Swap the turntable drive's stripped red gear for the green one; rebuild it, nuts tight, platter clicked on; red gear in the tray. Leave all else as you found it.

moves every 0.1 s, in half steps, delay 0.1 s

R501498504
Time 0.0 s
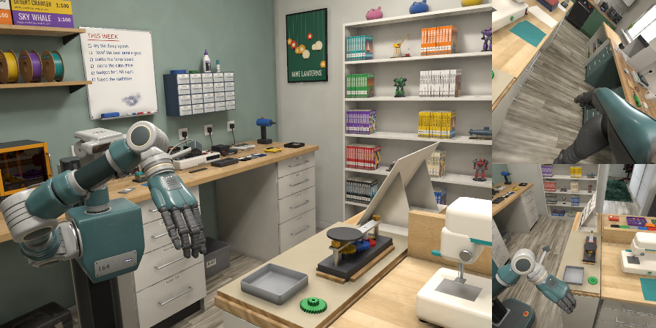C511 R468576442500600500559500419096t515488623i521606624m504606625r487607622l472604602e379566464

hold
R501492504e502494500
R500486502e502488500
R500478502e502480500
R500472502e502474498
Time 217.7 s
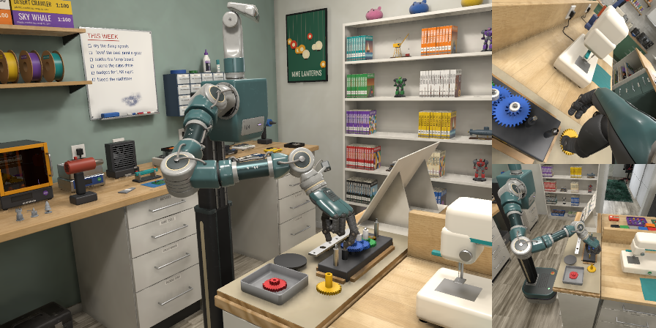C511 R555604496500600500576500435035t515521625i524571626m506572625r490540566l478539559e453557517

R462550451t500499500i500499500m500499500r500500501l501500500
R475542468500502500500t500505500i500497500m500499500r500500499
R485528480t500500501i500502500m500502500r500500501l500500501
R493512493t500501500m500501500
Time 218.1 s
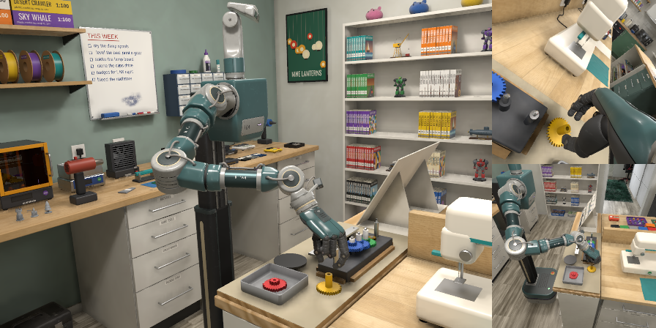C511 R550613487500600500575500434031t515524624i524569625m506570625r490540566l479539559e449556517

R496504501
hold
hold
R498510502
R498524502
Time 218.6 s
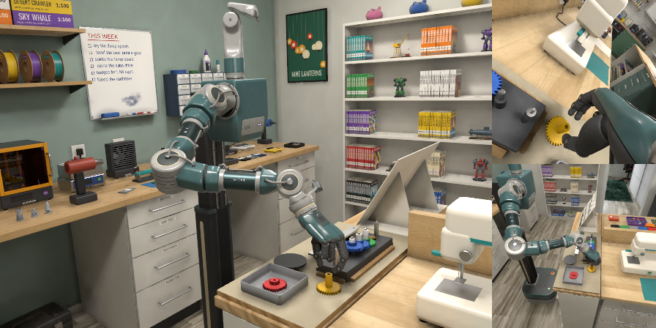C511 R549614487500600500575500434032t515523624i524571625m506570625r490540566l479539560e449556518

R499536504
R501538504
R501532504
R498524502
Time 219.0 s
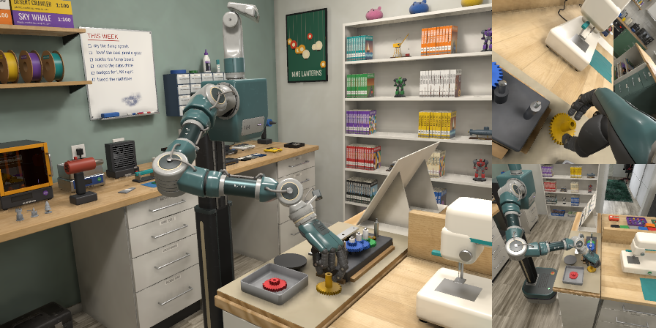C511 R549621487500600500575500434032t515523624i524571625m506570625r490540566l479539560e450559519

R498512502
hold
hold
Rt500503500i500498500m500498500
Rt500508500i500492500m500492500
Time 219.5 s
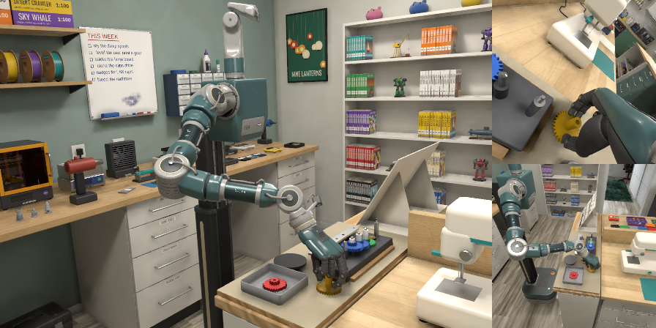C511 R549624487500600500575500434032t515524624i524570625m506570625r490540566l479539560e450560520

Rt500511500i500489500m500489500
R500500502t500502500i500499500m500499500
Rt500507498i500498499m500498499r500500498l500500498
Rt500502500i500496500m500496500r500500499l501500500
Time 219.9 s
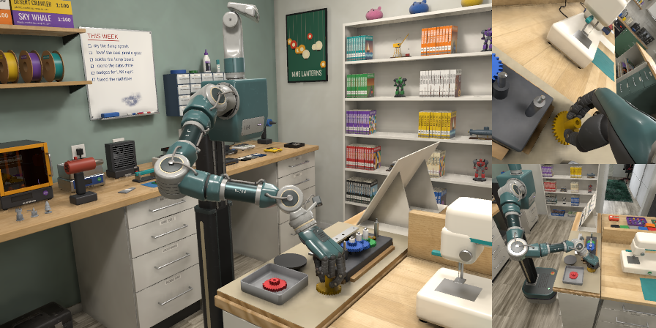C511 R549624486500600500575500434018t515531624i524564625m506564625r490540566l479539559e450560520

Rt500502500i500498500m500498500
Rt500505499i499497500m500497499r500500499l500500499
R499498504t501512496i499496498m500496497r500500497l500500497
hold
Rt501512496i499494498m500494498r500500497l501501497
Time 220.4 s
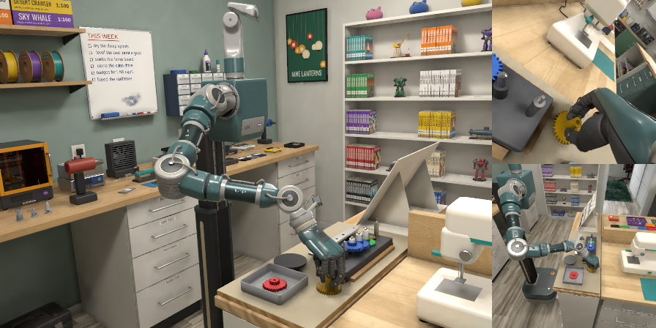C511 R549624487500600500575500434011t515535623i523560625m506561624r490540563l479539557e450560520

Rt500508498i499495499r500500497
Rt500506498i499496499m500495499l501501498
Rr500500497l500500498
Ri500497499l500500498
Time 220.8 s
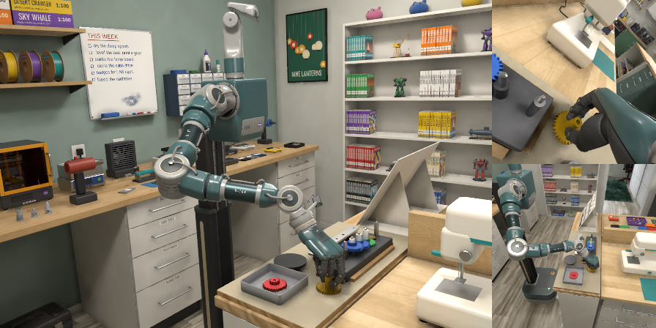C511 R549624487500600500575500434011t515535624i523560625m506561625r490540560l479540554e450560520

R500496502r500501497l500500498
R501482504
R501464506
R506438515r500501499l500501499
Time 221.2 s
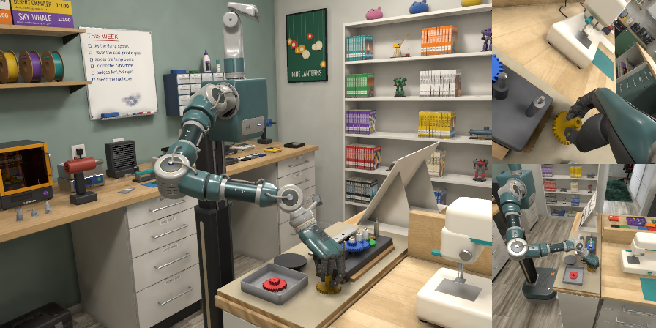C511 R549622487500600500575500434011t515535623i524560625m507561625r490541557l479540552e450559519

R512416524
R520406535
R527408546r499501499l500501499
R538434565
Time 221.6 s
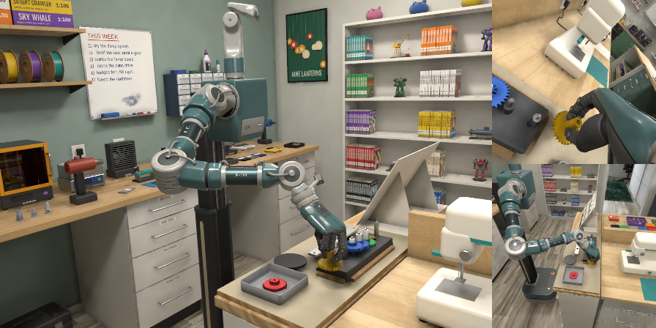C511 R552604492500600500575500434011t515535623i524560625m507561625r490542557l478541551e451555516

R547462582500500500500
R550488587t501509498m499495498r500501500e552526506
R547500582t501508498m499496498
R531514556t501509497m500495498
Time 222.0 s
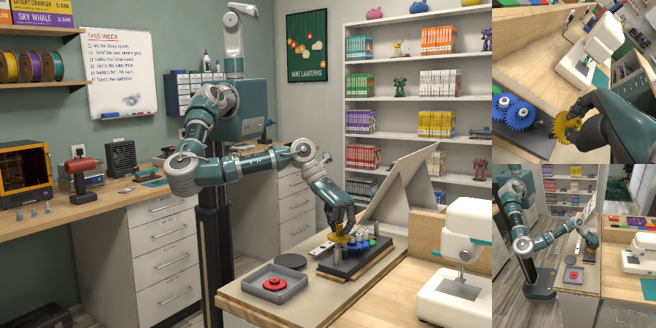C511 R562597508500600500575500434011t516535624i524560625m506561625r490543556l478542551e462561518

R515522530t500507498
R502518512m500496498
hold
hold
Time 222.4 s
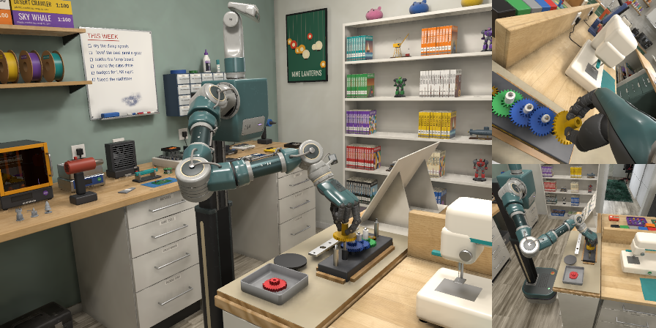C511 R565601514500600500575500434011t516535624i524560625m506561625r490543556l478542551e464563519

hold
R502506502500492500500
R502512502500486500500
R500516502
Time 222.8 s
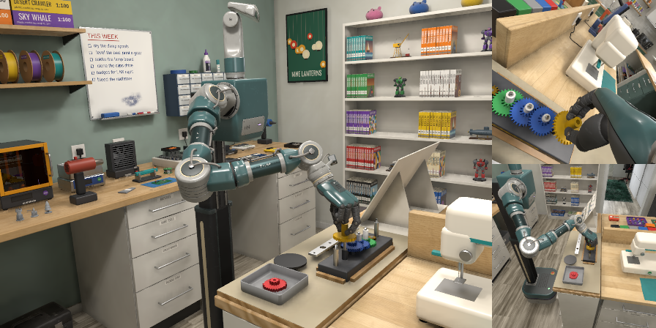C511 R565602514500600500577500436011t516535624i524560625m506561625r490543556l478542551e464563519

R498516502
R499520504
R499524504
R501524504
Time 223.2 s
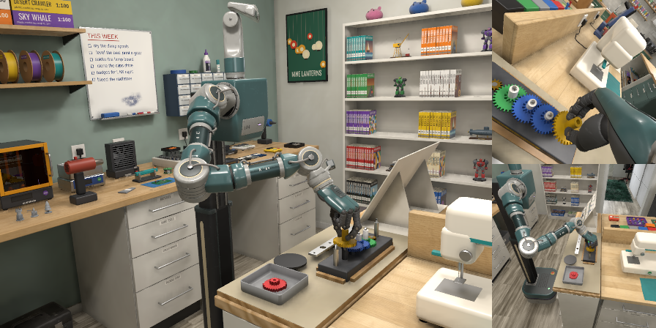C511 R565606514500600500579500438011t516535624i524560625m506561625r490543556l478542551e463564520

R500518502
hold
R500502502
hold
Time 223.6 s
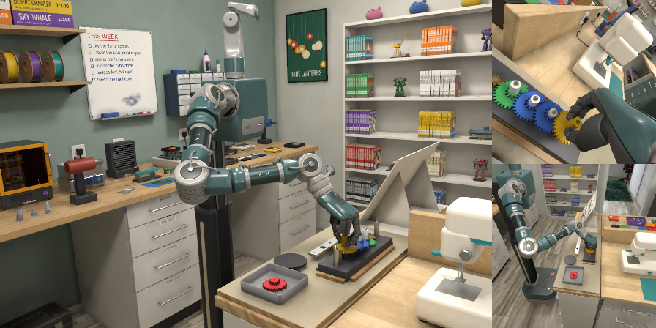C511 R565609514500600500579500438011t516535624i524560625m506561624r490543556l478542551e463565521

hold
Rt499506498i500499500m500497499
Rt500502500m500499500
Rt500499500i500501500m500501500
Rt500499500i500501500m500501500
Rt500498500i500502500m500502500
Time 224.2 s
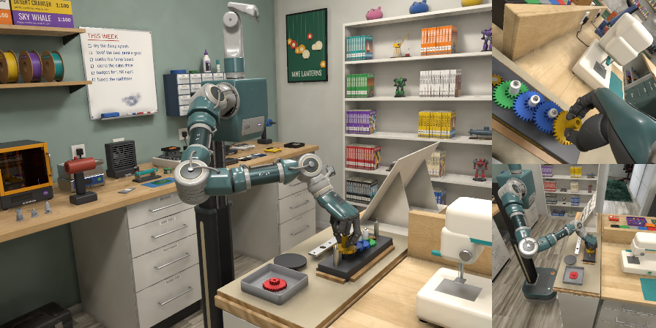C511 R565610514500600500579500438014t516532624i524561625m506562625r490543556l478542551e463565521

Rt500498500i500503500m500503500
Rt500494500i500506500m500506500r500499501l500499501
Rt500492500i500508500m500507500r500498504
Rl501498505
Rr500499507l501499503
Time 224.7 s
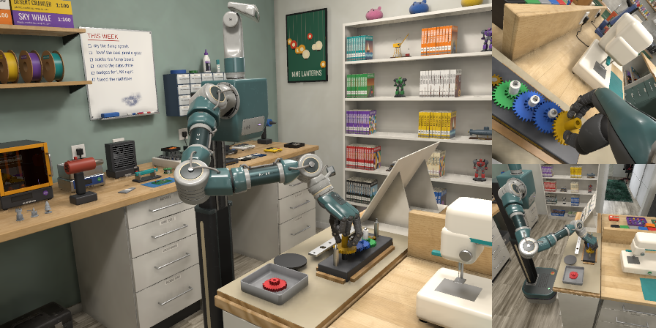C511 R566610514500600500579500438027t515526624i524568625m506568625r490541558l478541552e463565521

Rl501499506
Rr500500504
R499496504t500497500i500503500m500503500r500500502l500499504
R499484504t500494500i500506500m500506500r500500502
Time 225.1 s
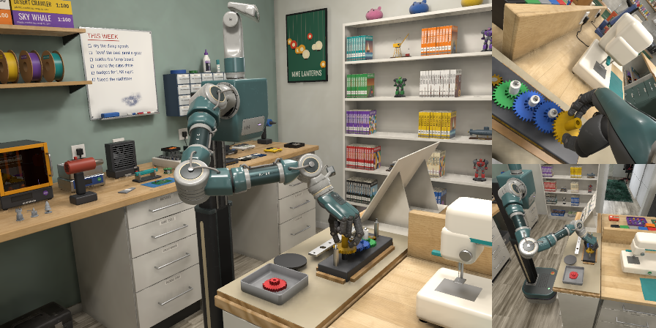C511 R565610514500600500579500438031t515524624i524570625m506570625r490541565l479539558e463565521

R501470506
R500452516
R501446532
R501466561500502500500
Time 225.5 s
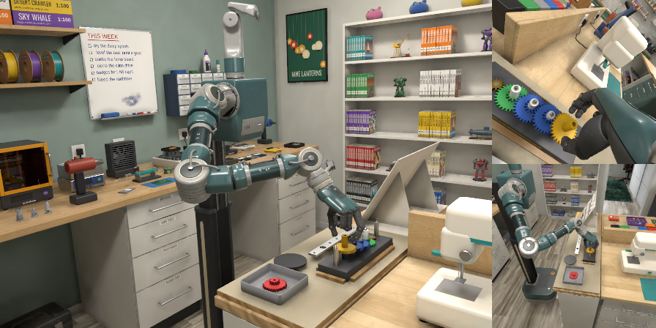C511 R565602516500600500579500438043t515518624i524576625m506576625r490541566l478539559e464563519

R503498587500504500500
R503524597498504500500e526534524
R505538594498504500500e525538529
R504548588500504500500
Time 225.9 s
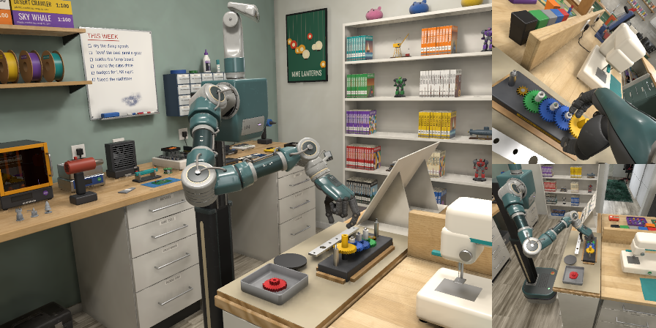C511 R566603533500600499577499436043t515518624i524576625m506576625r490541566l478539559e469570524

R503556583500504500500
R502556577500504500500
R501552569
R500538551
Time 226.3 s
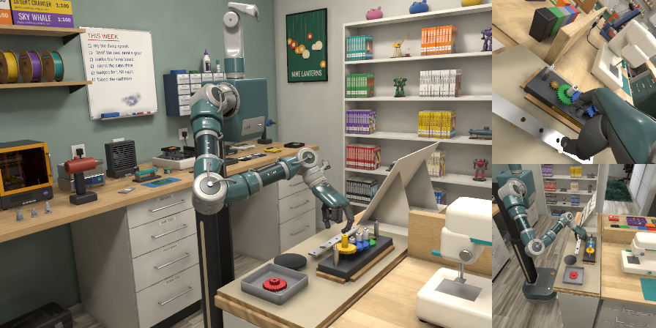C511 R567614550500600500575499434043t515518624i524576625m506576625r490541566l478539559e473579533

R501524532
R500512516
hold
hold
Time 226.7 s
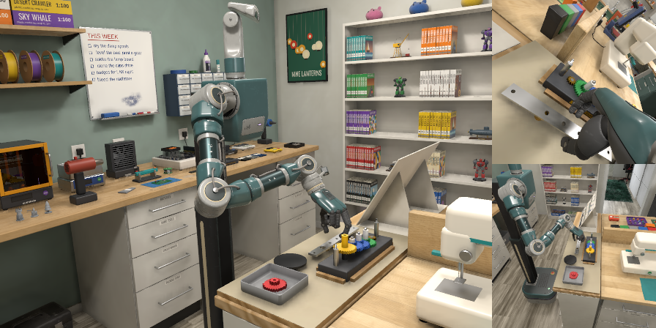C511 R567619555500600500575500434043t515518624i524576625m506576625r490541566l478539559e474582536

hold
R504510501
R509522503
R507528503
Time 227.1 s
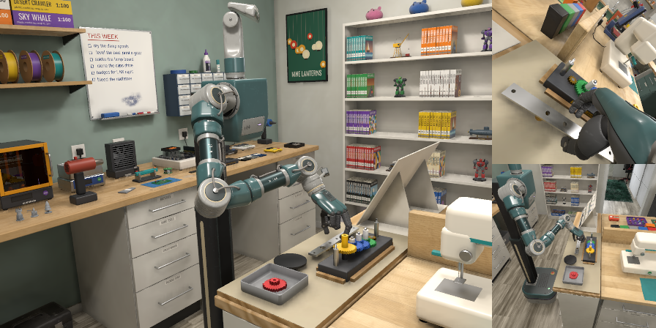C511 R568622555500600500575500434043t515518624i524576625m506576625r490541566l478539559e474582536

R500524502
R498514502
hold
hold
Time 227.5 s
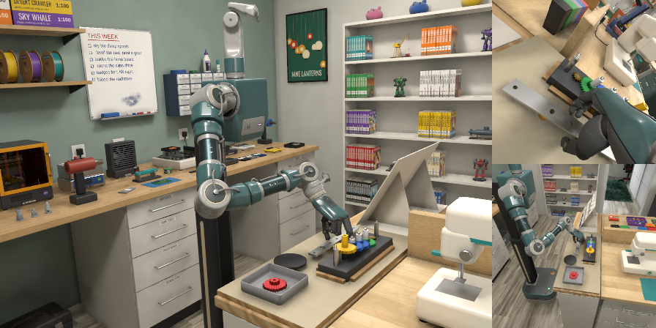C511 R568625555500600500575500434043t515518624i524576625m506576625r490541566l478539559e473583537

Rt500503500i500498500m500498500
Rt500509500i500492500m500492500
R500500502t500512500i500489500m500489500
Rt500511500i500489500m500489500e503494493
Rt500503500i499499500m500499500
Rt501508497i499499499m500499498r500500497l501501498
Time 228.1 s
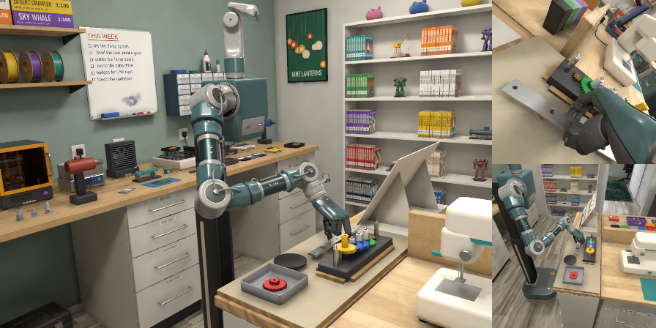C511 R568625555500600500575499434025t515526625i524566626m506566626r490541566l478539559e474582536

Rt501515495i499496498m500496497
Ri499494498m500494497r500500497l501500497
Rt501514496i499491498m500492498r500500497l501500498
Rt501513497r500500497l500500498
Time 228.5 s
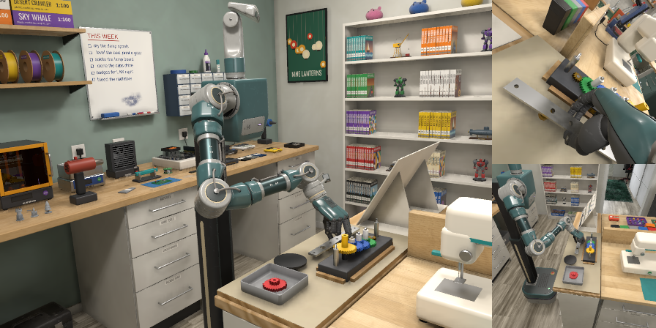C511 R568625555500600500575500434024t515529623i524568625m506568624r490541563l479539557e474582536

Ri499492498r500500497l500500498
Rr500500497l500500498
hold
R499496504t501514496r500501497l500501498
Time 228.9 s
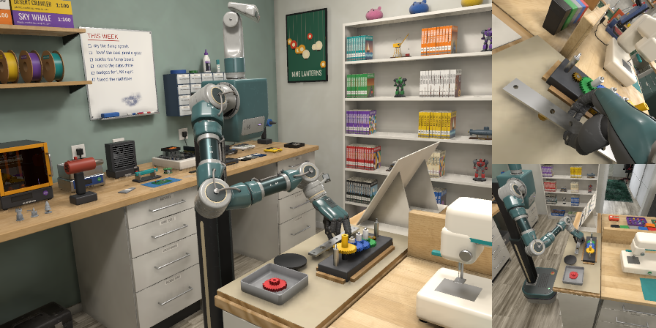C511 R568625555500600500575500434024t515528624i523567625m506567625r490540560l479540554e474582536

R500484502
R502468498
R507450483r500501498l500501498
R515436465
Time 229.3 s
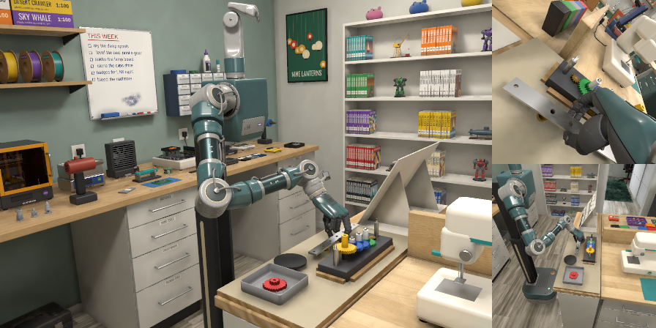C511 R569621555500600500575500434024t515528624i523567625m506567625r490541557l479541552e475581535

R520430456
R521432452r499501499
R521434450
R522438446e517464469
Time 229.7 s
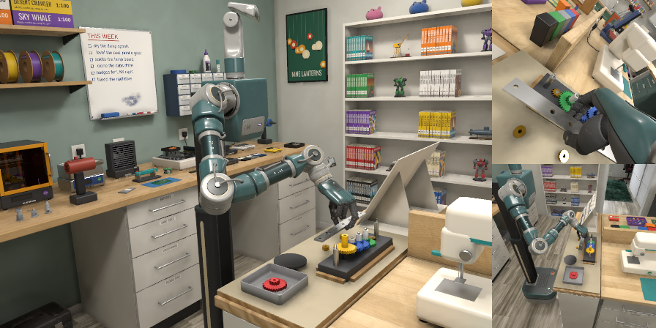C511 R573607544500600500575500434024t515528624i523567625m506567625r490542556l478541551e478575529

R523454440e516466471
R525474437e511474478
R521496452e504486489
R513508470
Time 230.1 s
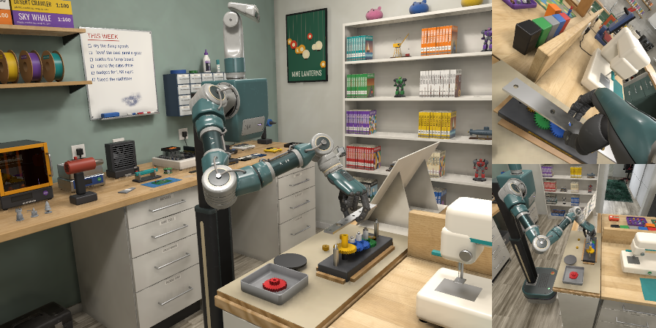C511 R578599531500600500575500434024t515528624i523567625m506567625r490543555l478541551e481570525

R504508489
R500502498
hold
hold
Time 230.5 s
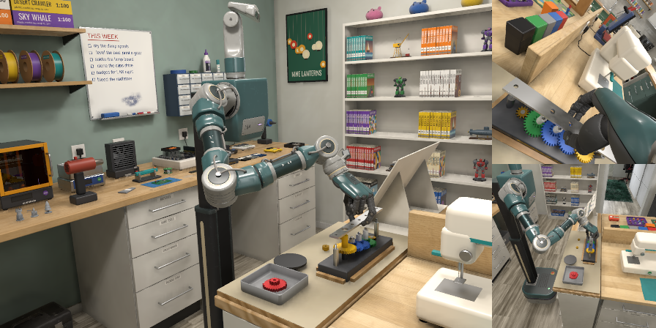C511 R579600528500600500575500434024t515528624i523567625m506567625r490543555l478541551e481570525

R501502504
R501506506
R501508506
R499508504
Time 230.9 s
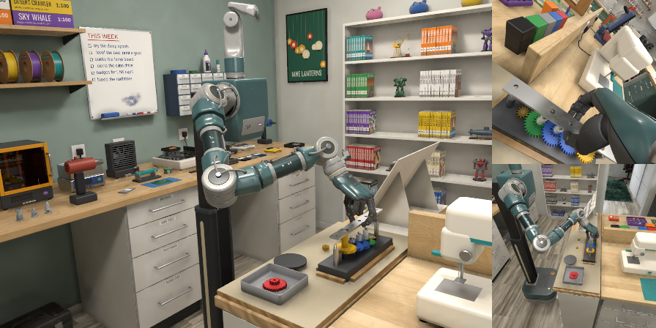C511 R579601529500600500575500434024t515528624i523567625m506567625r490543555l478541551e481570525

R498508502
R498508502
R498508502
R501506504
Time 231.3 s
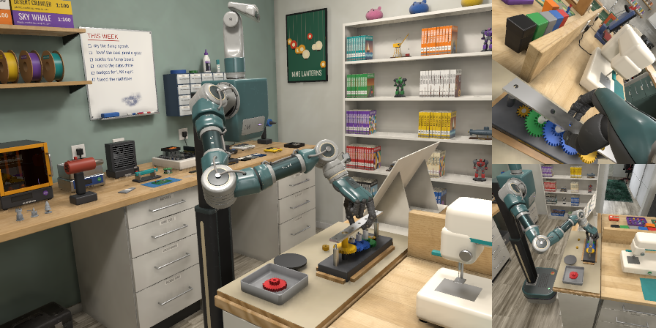C511 R579603529500600500575500434024t515528624i523567625m506567625r490543555l478541551e480571525

R501504504
hold
hold
hold
R498502502i500494499r500501500
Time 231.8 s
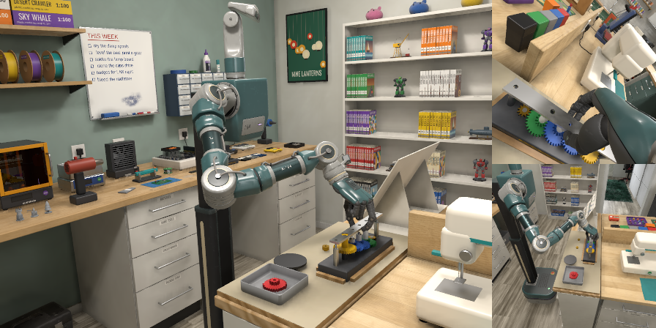C511 R579604529500600500575500434024t515528624i523567625m506567625r490543555l478541551e480571526

R498508502
R498510502
R498508502
R498506502
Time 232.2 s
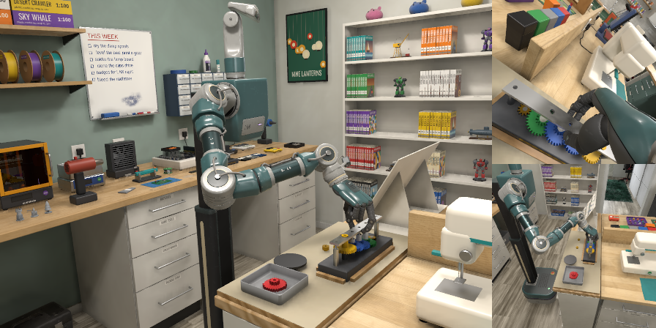C511 R579606529500600500575500434024t515529624i524567625m507567625r490543556l478541551e479572526

R500506502
R500508502
R501508504
R499508504
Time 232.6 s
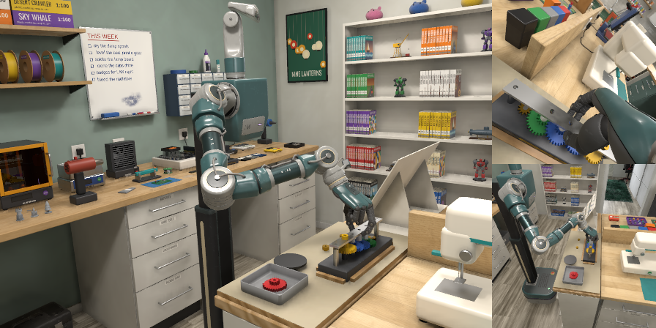C511 R579608528500600500575500434024t515529624i524567625m507567625r490543556l478541551e479572526

R498508502
hold
R500500502
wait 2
Rt500507498i500497499m499496499
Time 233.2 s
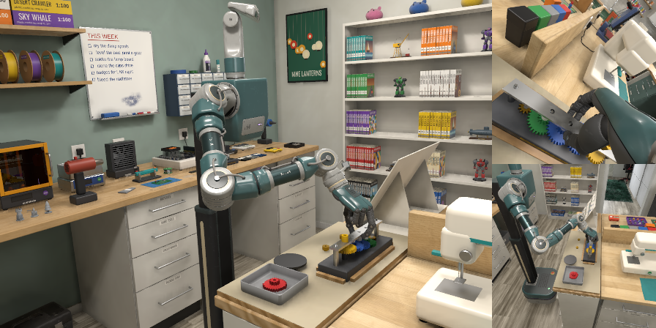C511 R579609528500600500575500434026t515527624i524567625m506567625r490543556l478541551e479573527

Rt499500500i500499500m500499500
Rt500499500i500501500m500501500
Rt500499500i500502500m500502500
Rt500499500i500503500m500503500
Rt500498500i500503500m500503500
Rt500492500i500507500m500507500r500498504l500500502
Rl500499503
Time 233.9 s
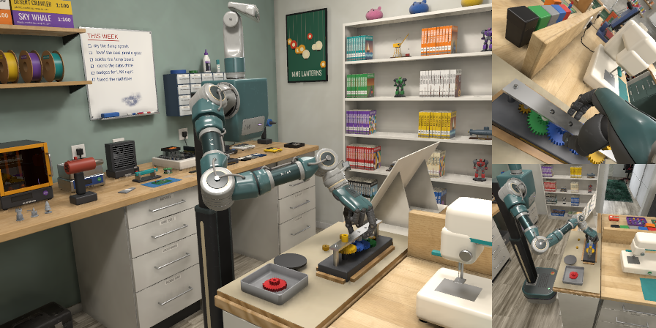C511 R579609528500600500575500434033t515524624i524572625m506572625r490543556l478541551e479573527

Rt500494500r500498507l501498506
Rr500500504
Rr500500504l500500503
Ri499500500l500500502
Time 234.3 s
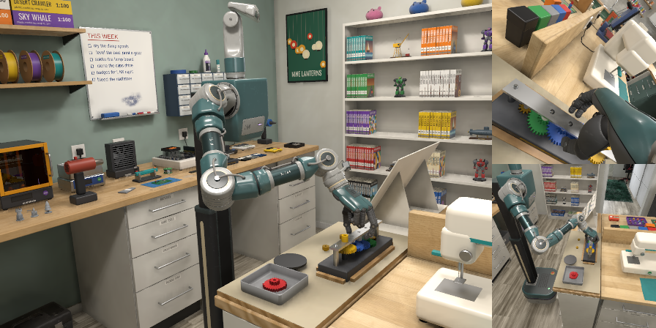C511 R579609528500600500575500434043t515518624i524576625m506576625r490541563l478540557e479573527

R499490504r500500502
R499474504r500500502
R499466522500488500500t500505500i500495500m500495500r500499502l501500502
R496472555500464500500
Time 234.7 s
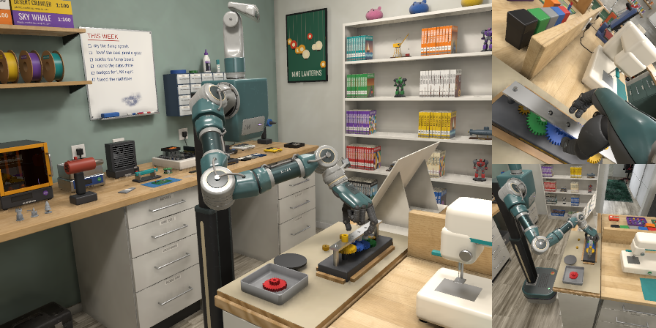C511 R579605530500600500577500436041t515519624i523575625m506575625r490541565l478539559e479571526

R494484576500436500500e482478478
R494492578502410500500t500504500l500500499
R495504574502396502500t500501500i500499500m500499500l500499500
R495516570502392500500t500503500i500498500m500498500
